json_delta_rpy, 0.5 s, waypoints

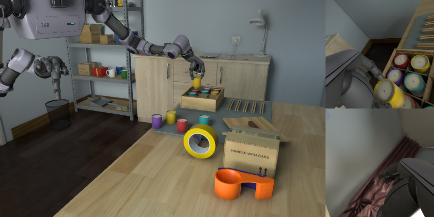R 475 -245 296, 80 -29 -53, 53 -7 84, 96, tips 15 -12 123, 26 105 124, 5 106 125, -16 106 122, -40 102 103. L 415 616 142, 0 0 -100, -32 -95 0, 25, tips 14 -19 124, 23 -73 125, 5 -45 62, -12 -43 55, -28 -40 51. Base. Camera 1226 -632 496, -61 71 -35, 76 65 -2

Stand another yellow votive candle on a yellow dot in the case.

{"right": {"position": {"x": 0.0, "y": 0.2, "z": 0.0}, "rotation": {"roll": -0.1, "pitch": 0.0, "yaw": -0.2}}, "left": {"position": {"x": -19.1, "y": 37.3, "z": -4.7}, "rotation": {"roll": 0.1, "pitch": -0.2, "yaw": 0.0}, "grip": 0.10, "thumb": {"thumb_x": 3.2, "thumb_y": -18.2, "thumb_z": -3.9}, "index": {"index_x": -2.0, "index_y": 19.0, "index_z": -5.1}, "middle": {"middle_x": 0.0, "middle_y": 0.8, "middle_z": 0.5}, "ring": {"ring_x": 0.3, "ring_y": 1.2, "ring_z": 1.2}, "little": {"little_x": 0.2, "little_y": -0.1, "little_z": -0.1}}, "base": {"forward": 0.2, "left": 0.5, "turn_left": 0.0}}
